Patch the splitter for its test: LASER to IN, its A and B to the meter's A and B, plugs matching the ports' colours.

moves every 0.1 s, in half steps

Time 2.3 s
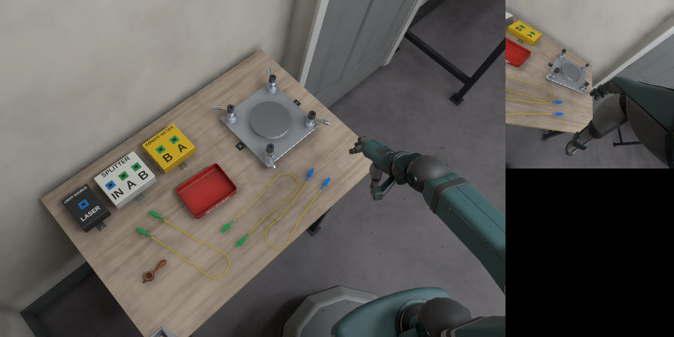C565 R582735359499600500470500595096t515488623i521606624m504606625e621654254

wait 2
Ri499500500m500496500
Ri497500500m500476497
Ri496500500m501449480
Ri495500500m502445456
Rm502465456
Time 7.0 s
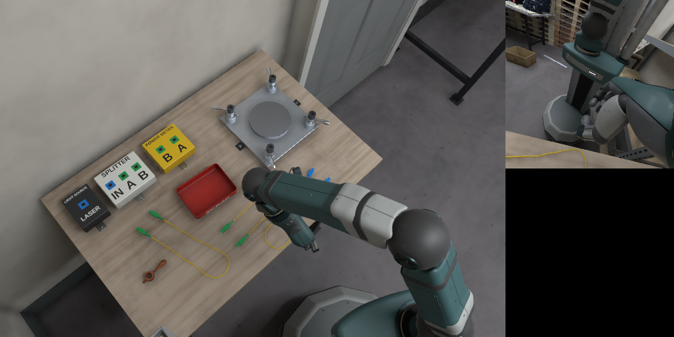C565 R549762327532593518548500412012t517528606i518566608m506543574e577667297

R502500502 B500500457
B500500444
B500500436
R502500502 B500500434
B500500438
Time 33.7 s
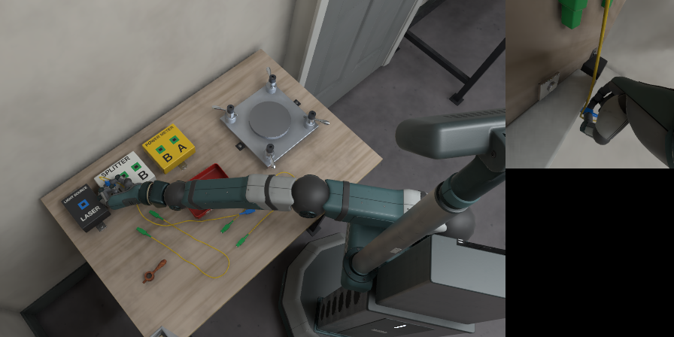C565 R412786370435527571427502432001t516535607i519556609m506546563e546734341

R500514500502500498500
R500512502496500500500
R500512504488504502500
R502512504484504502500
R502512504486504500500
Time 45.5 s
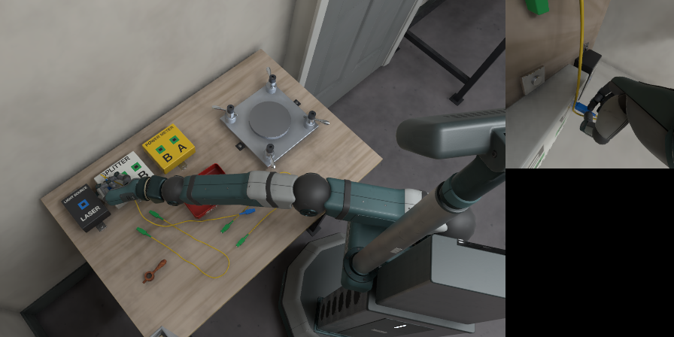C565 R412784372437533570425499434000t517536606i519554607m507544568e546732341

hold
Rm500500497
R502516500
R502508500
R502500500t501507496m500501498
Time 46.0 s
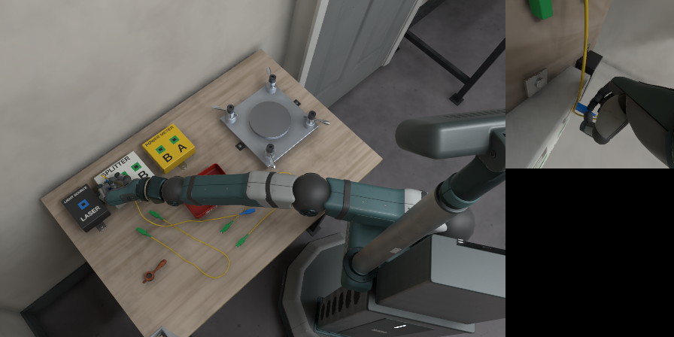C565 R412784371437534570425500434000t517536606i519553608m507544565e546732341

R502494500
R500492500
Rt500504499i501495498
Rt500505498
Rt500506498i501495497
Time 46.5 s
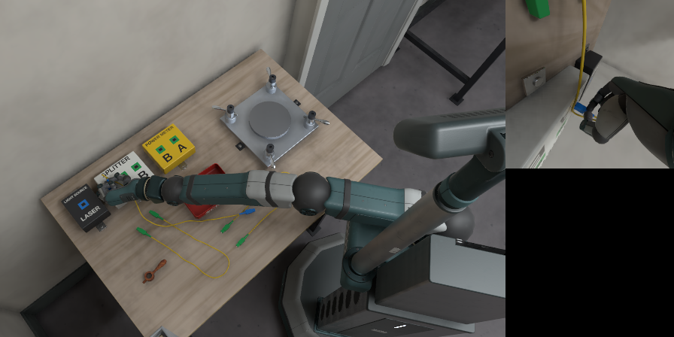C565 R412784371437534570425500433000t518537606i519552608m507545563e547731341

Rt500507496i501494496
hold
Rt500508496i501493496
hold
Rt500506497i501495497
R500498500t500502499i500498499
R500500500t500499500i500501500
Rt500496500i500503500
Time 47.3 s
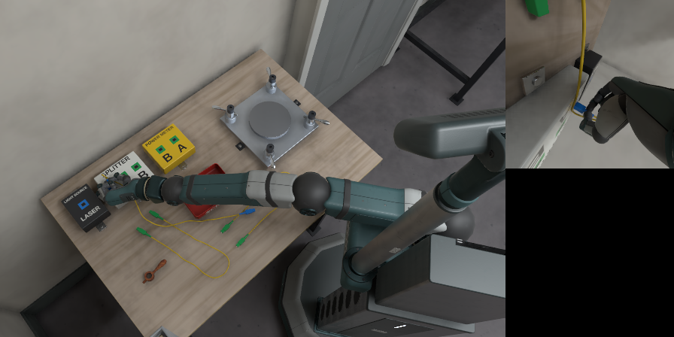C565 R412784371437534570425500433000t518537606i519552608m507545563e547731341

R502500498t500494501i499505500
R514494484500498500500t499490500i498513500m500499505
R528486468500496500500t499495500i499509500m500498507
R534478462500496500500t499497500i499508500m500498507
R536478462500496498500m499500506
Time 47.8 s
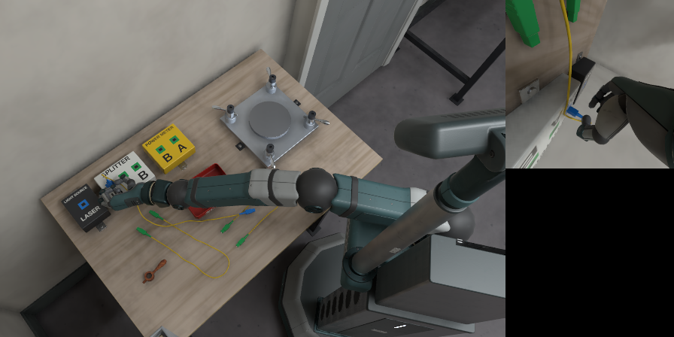C565 R416781366436534569427500432010t517528606i518564608m507543569e548719339

R538470460500496498500
R538464460500496500500m500501503
R524474474
hold
hold
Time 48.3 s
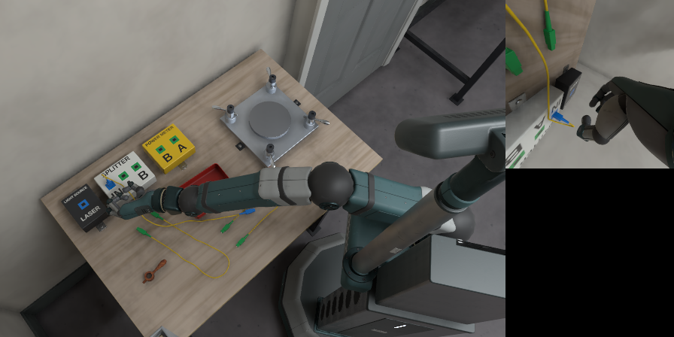C565 R423775358434534567429500430012t517528607i517566608m506543574e552706336

hold
R502498500500500500500
R520498504504500490500
R552494513508498474500
R586486521514496458500
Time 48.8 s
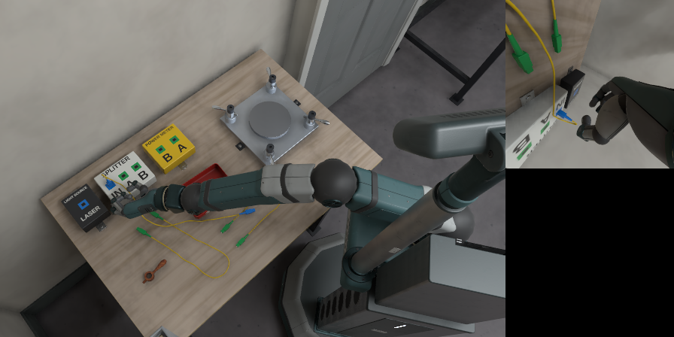C565 R428775360436537568430508429012t517528607i517566608m507544574e554701337

R610484527517494446500
R624484531517490438500
R628484533515488434500
R630484535511486434500
R630484535509484436500
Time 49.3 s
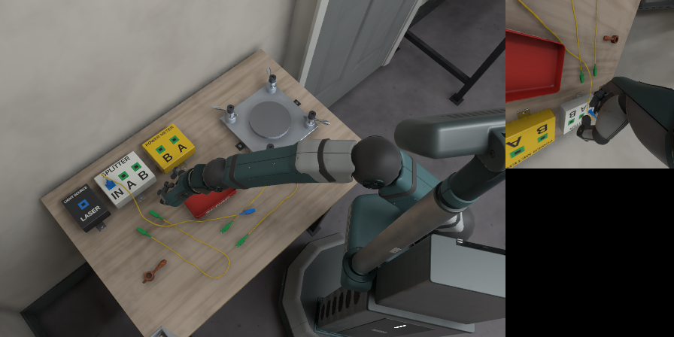C565 R461771367455557569454551428012t517528607i517566608m507544574e569679338

R630484537505484436500
R628484535499484436500
R628484537495482436500
R628484537491482436500
R628484537487482438500
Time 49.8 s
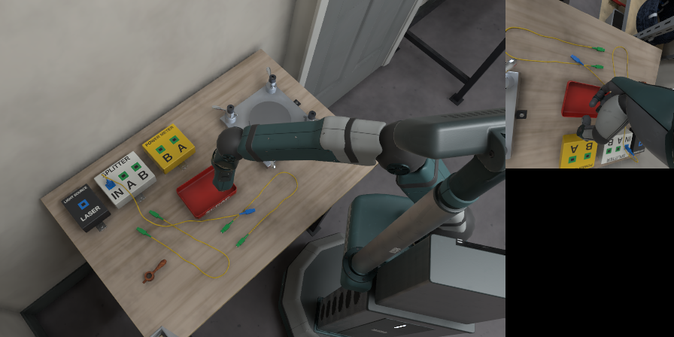C565 R496768376481575563501564423012t517528607i517566608m507544574e579672342

R626486537481484442500
R626486537477486442500
R626486535471488444500
R626486535467492446500
R624486533463496450500
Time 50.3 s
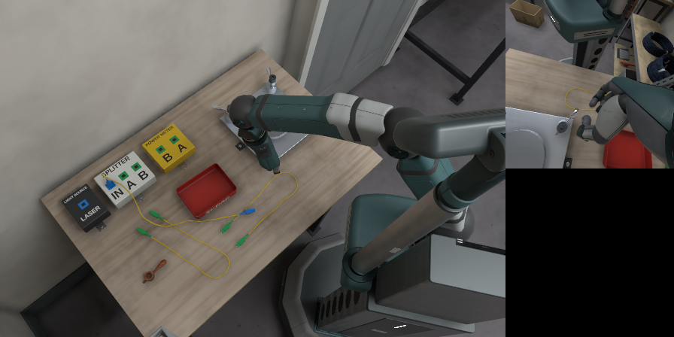C565 R531765385515589543538535414012t517528607i517566608m507544574e581672351

R614488531460498456500
R596490527462500464500
R566494517472502476500
R530498506
hold
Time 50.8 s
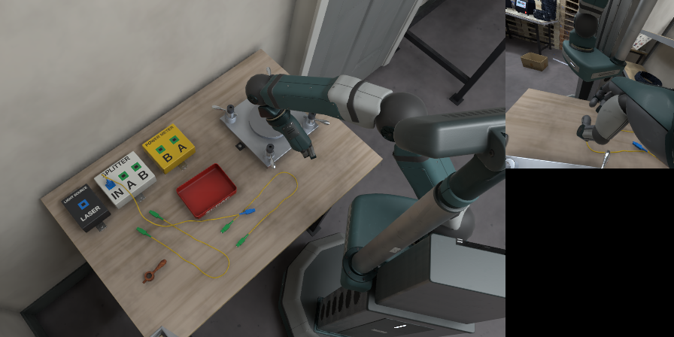C565 R553763390539590519543500410012t517528607i517566608m507544574e583675360

R498500498500500498500
hold
hold
B500500502
B500500509
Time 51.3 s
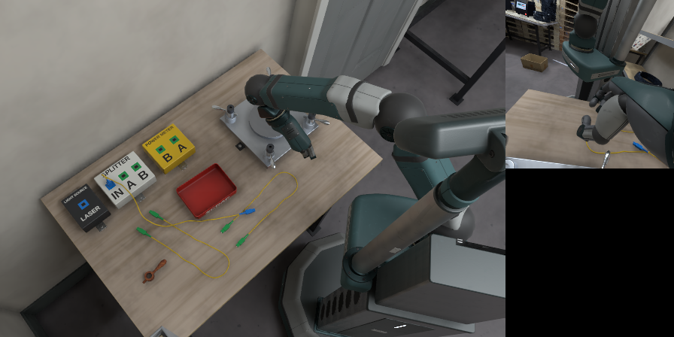C565 R553763390539590519543500410012t517528607i517566608m507544574e582676360

B500500519
R500500498 B500500530
B500500539
R498500498 B500500548
B500500556
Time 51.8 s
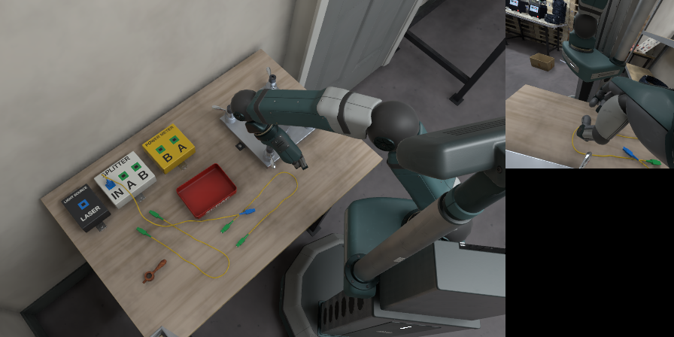C565 R544763380537590523554500416012t517528607i517566608m507544574e577676354

B500500563
B500500569
B500500574
B500500578
B500500580
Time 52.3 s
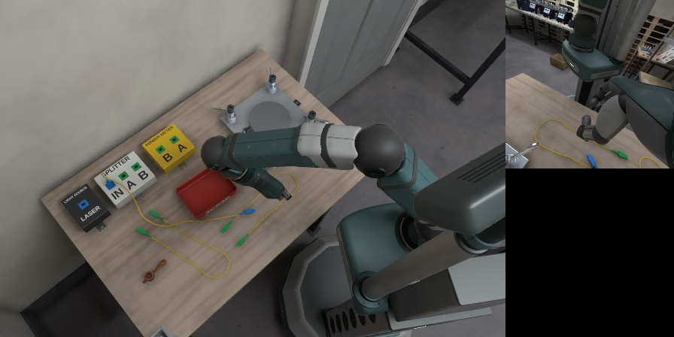C565 R529763356530590532574500433012t517528607i517566608m507544574e567676340

B500500581
B500500582
B500500581
B500500578
B500500573
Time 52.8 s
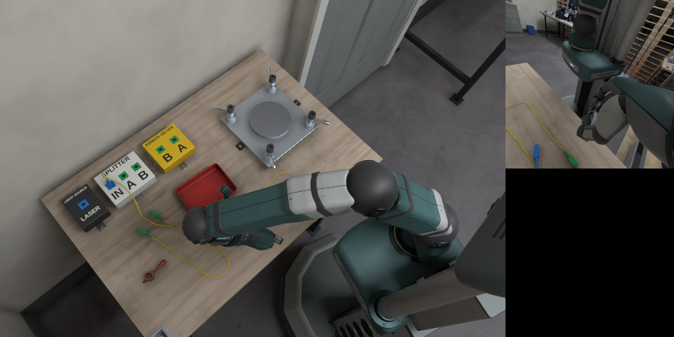C565 R521763325519590540591500458012t517528607i517566608m507544574e562676321

B500500569
B500500563
B500500556
B500500548
B500500538
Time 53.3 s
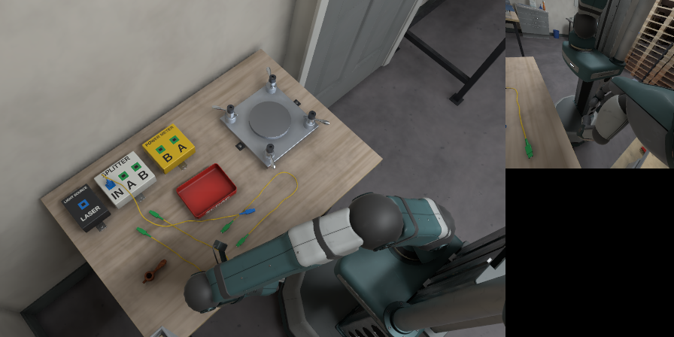C565 R520763301509590543598500479012t517528607i517566608m507544574e562676306

B500500529
B500500520
R500500502 B500500510
R500500504
hold
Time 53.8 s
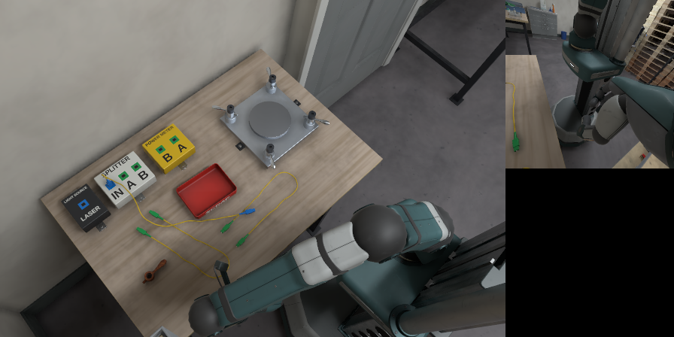C565 R521763294507590543599500485012t517528607i517566608m507544574e562676302

hold
hold
R492508530500510500500
R481516564500520500500
R471524594500528500500
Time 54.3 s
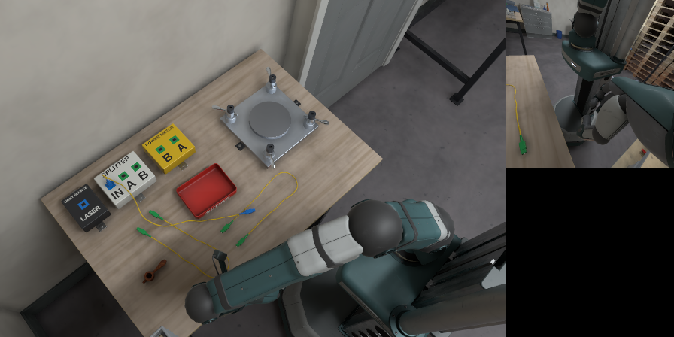C565 R520764301510590543598500478012t517528607i517566608m507544574e560676306

R469526606500530500500
R469528610500532500500
R469528610500532500500
R467528610502532500500
R467528608502530502500
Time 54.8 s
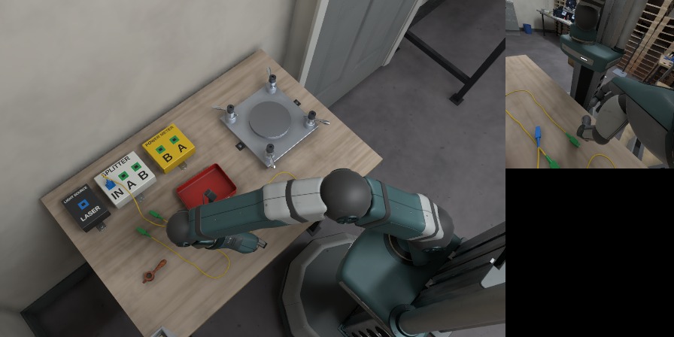C565 R511772331522590538587499450012t517528607i517566608m507544574e551684323

R467528606502528502500
R469530600502526500500
R477538576502520500500
R484546546502512502500
R492550516
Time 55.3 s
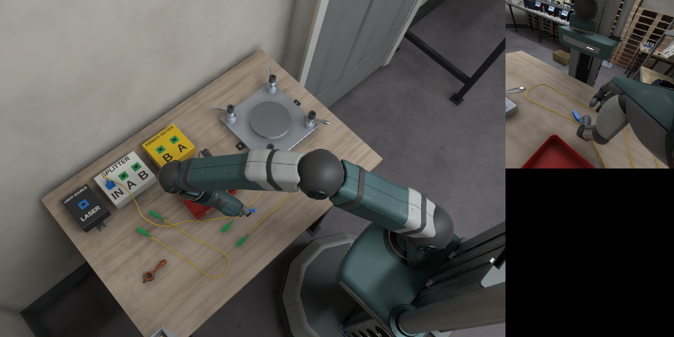C565 R505782355530590533574500433012t517528607i517566608m507544574e544696338

R496548502500500500500
R500530496
hold
R500500498
hold
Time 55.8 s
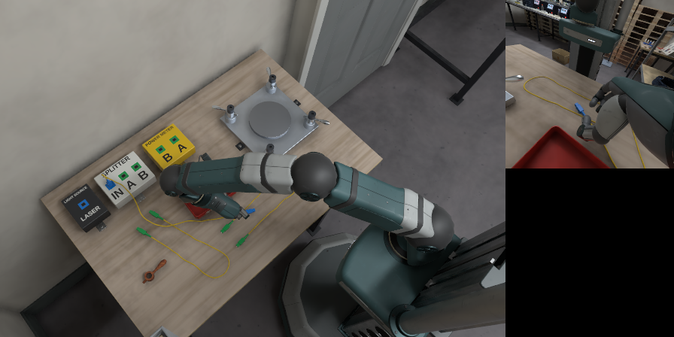C565 R504788355530590533574500433012t517528607i517566608m507544574e542700339

hold
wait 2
R526508498
R550520495500502500500
R548526494
R532530496
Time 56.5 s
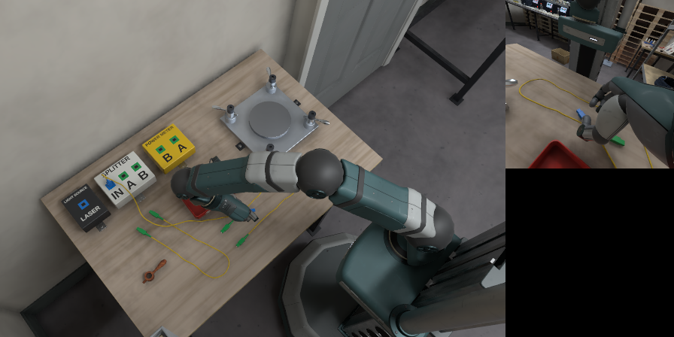C565 R512792354530590533574500433012t517528607i517566608m507544574e544696339

R514534500
R504534502
R500534502
R500532500
R500520500
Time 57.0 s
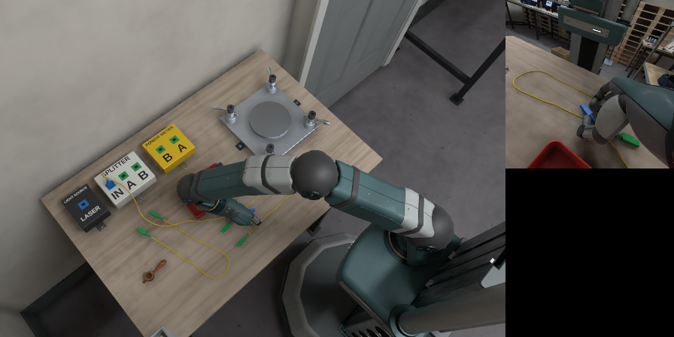C565 R514801354530590533574500433012t517528607i517566608m507544574e542700339

hold
hold
Rt500505500i501495500
hold
Ri501495500
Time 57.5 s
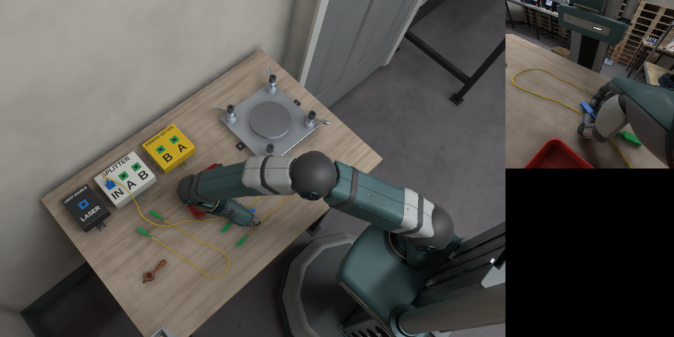C565 R514802354530590533574500433006t518532606i518562608m507544574e542700339

Ri500495500
Ri500495500
Rt500498500i500497500
Rt500505498i501494497m500500499
Rt501513494i502488493m500500497
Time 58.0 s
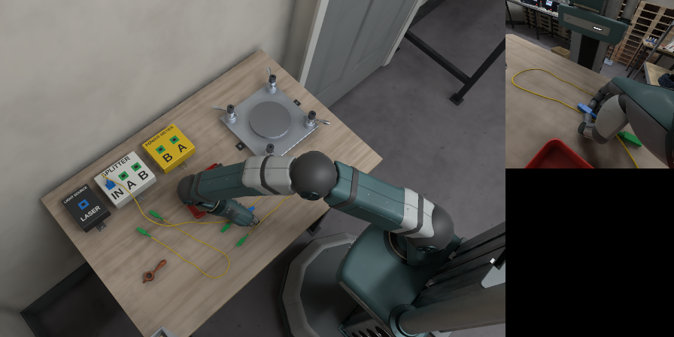C565 R514802354530590533574500433002t518533606i519557607m507544573e542700339

Rt502515492i503486491
Rt501511495i502490495m500500497
R500488500t501507497i502492497m500500497
R500468500m500500497
R502452500t501508496m500500497
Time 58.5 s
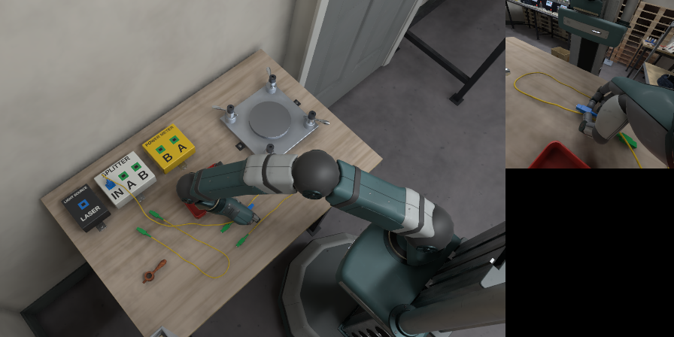C565 R514797354530590533574500433001t518534606i520556608m507544568e543698339

R502448500i501491495m500500497
R500460500
R500480500m500500497
hold
hold
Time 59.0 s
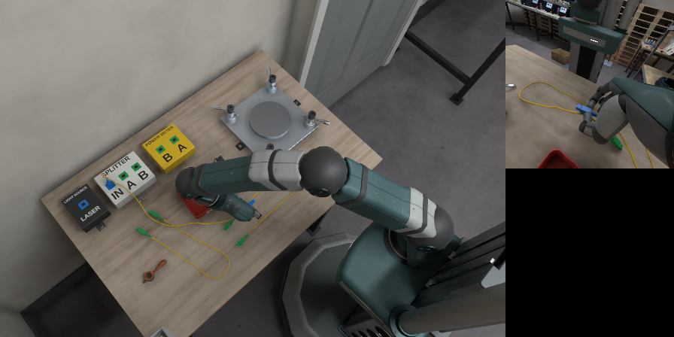C565 R514791354530590533574500433001t518534606i520556608m507544564e546693339

R498518500t501509496m500501498
R498534502
R498542502
R498538504
R500532502
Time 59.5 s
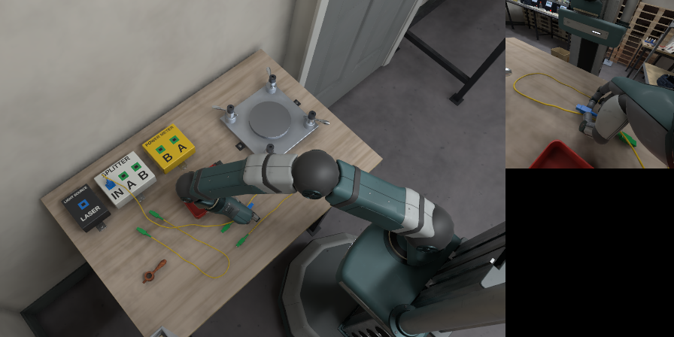C565 R513799354530590532574500432001t518534606i520556608m507545563e543699339

R500522500
R500512500t501505498i500495497m500500503
Rt500498501i499504499m500499506
Rt499493501i498510499m500499510
Rt499492502i498511500m500499508
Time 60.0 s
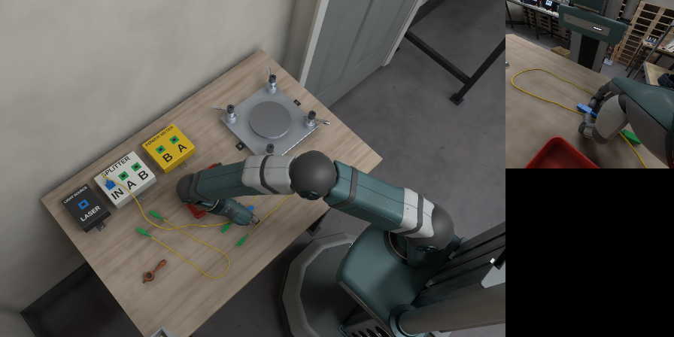C565 R513802354530590532574500432007t517531607i518563607m507543570e542700340

Rt499492501i498508500m499500506
Rt500495500i499503500
Rt500496499m500500501
Ri500499500
hold
Rt500501500
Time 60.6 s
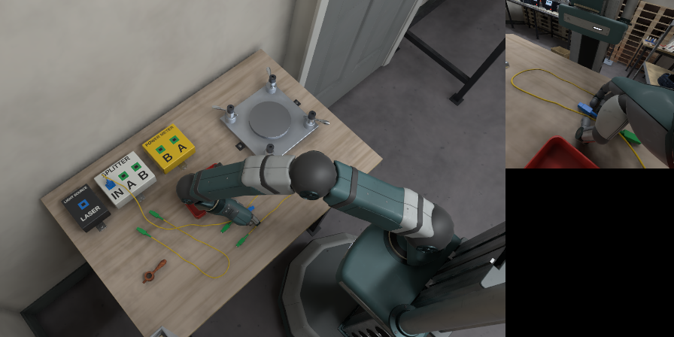C565 R513802354530590532574500432016t517524606i517567608m506543574e542700340

Rt500503500
hold
hold
R504496500
R508494500500502500500
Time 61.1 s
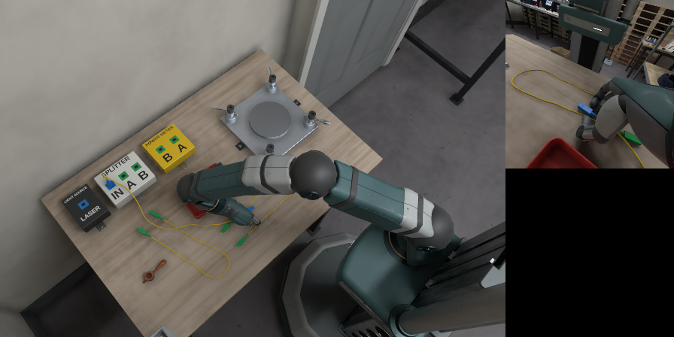C565 R514801354530590532574500432013t517527606i517567608m506543574e542700340

hold
hold
R502500500500500500500
Rt500504500i501495500
hold
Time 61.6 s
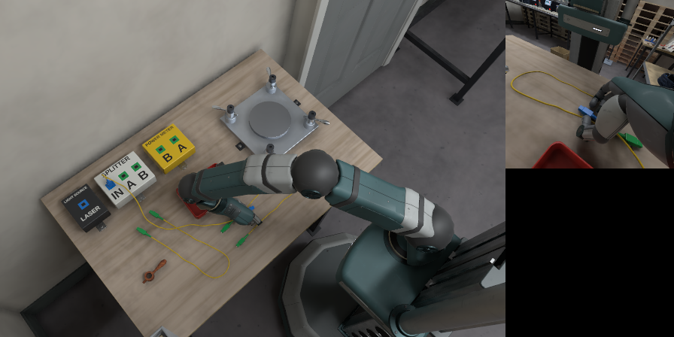C565 R514801354530590533573500432011t518528606i518565608m506543574e543699340

Ri500495500
Rt500502500i500495500
R500500500t500502500i500495500
Rt500498500i501495500
Rt500497500i501495500
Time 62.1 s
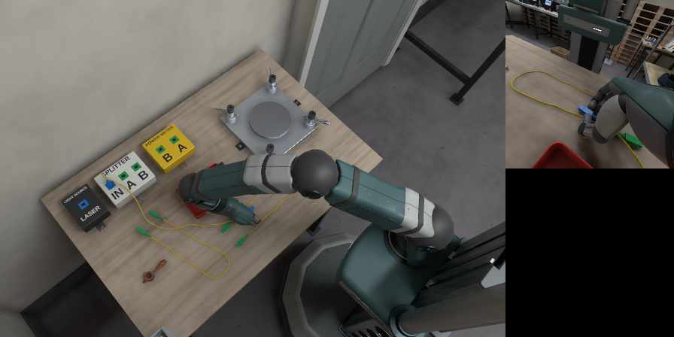C565 R514801354530590533573500432005t517531606i519557608m506543574e543699340

Ri501495500
Ri500495500
Rt500501499i500499499
Rt500504499i500498498m500500499
Rt501507498i501497497m500500497
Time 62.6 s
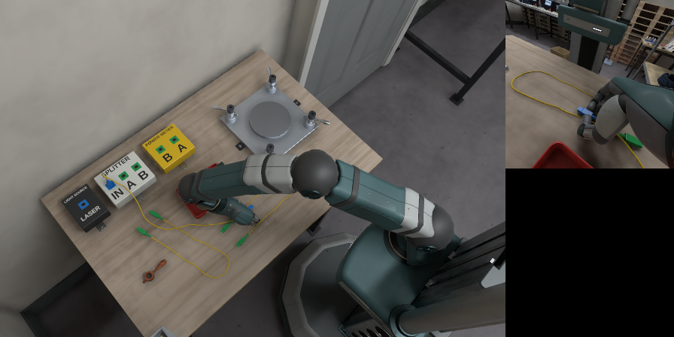C565 R514801354530590533573500432003t517530606i519554607m507543574e543699340

Ri501496497
R504498496t500505498i501494497m500500497
R508498492500498500500i501493497m500500497
R510498488m500500497
R512498488500496500500m500500497
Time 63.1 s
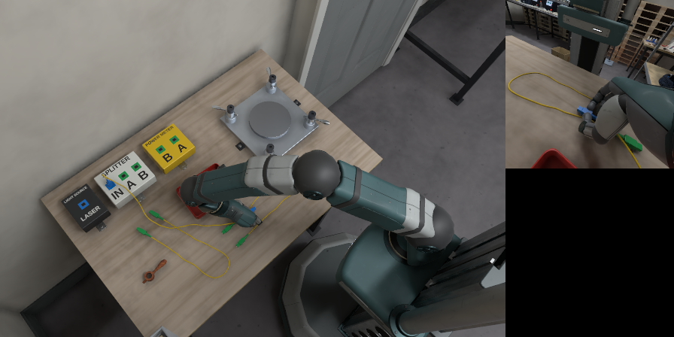C565 R516801352530590533574500433001t518533607i519555609m507543569e543698339

R512500488
R508502490m500500497
hold
R502502498t500502499i501496498m500500499
Rt499500500i500500501m500500502
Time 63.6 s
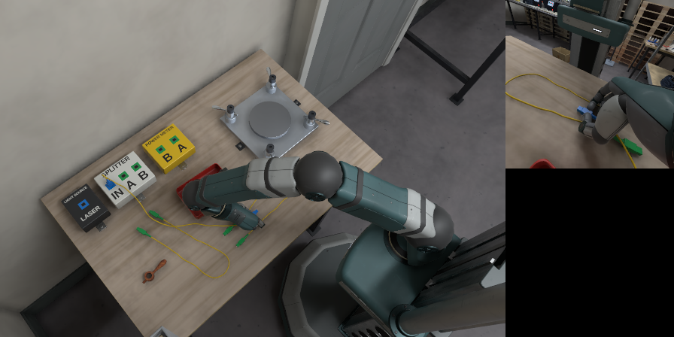C565 R517801351529589534575500434001t518533607i519555609m507543566e544696337

Rt500498500i500502500m500500502
Rt500495501i499505500
Rt499491500i498512499m500500502
Rt499492500i499510499m500500504
Rt500499499i500506499m500500505
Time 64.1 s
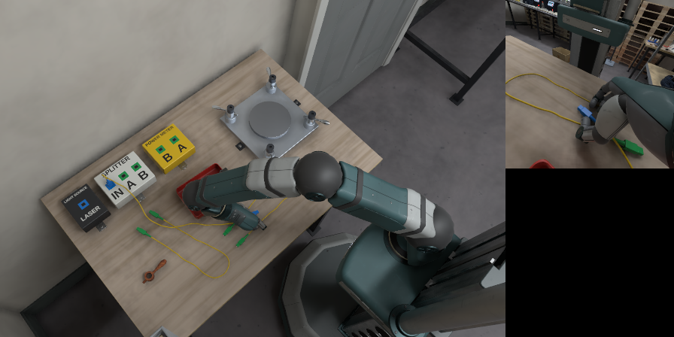C565 R518801351529589534575500434016t517524607i517566608m507543570e544696337

Ri500501499m500500504
Rm500500503
R500502500
R500504500t500501500
hold
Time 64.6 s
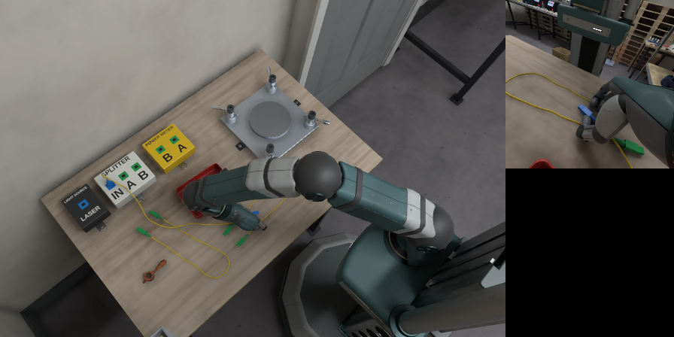C565 R517801351529589534575500434012t518527607i517567607m507543574e543697337

hold
Ri500498500
Rt500503499i501496499m500500498
Rt500505498i501495498m500500497
Rt499500500i500501500m499500501
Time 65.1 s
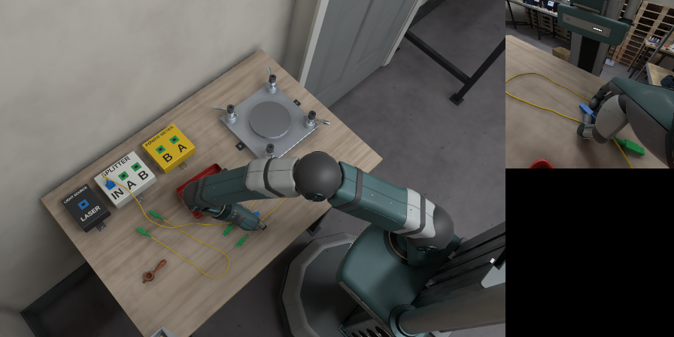C565 R517801351529589534575500434007t518531605i518563606m507543572e543697337

Ri499503501
Rm500500502
hold
Rt500499500
hold
R500500500498498502500
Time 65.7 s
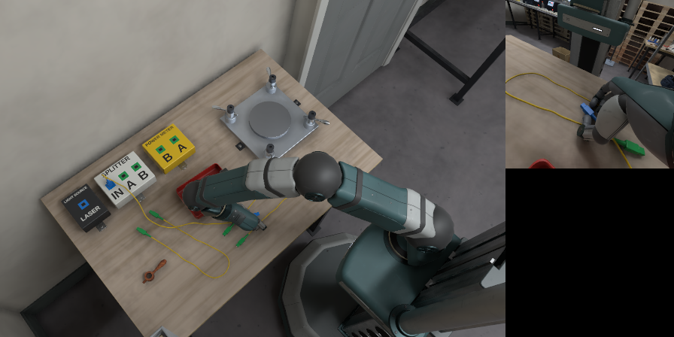C565 R517801351529589534575500434011t517528606i517566607m506543574e543697337

R500502498492490506500
R500502498488484510500
R500500498492488508500
hold
R500500500500500500500
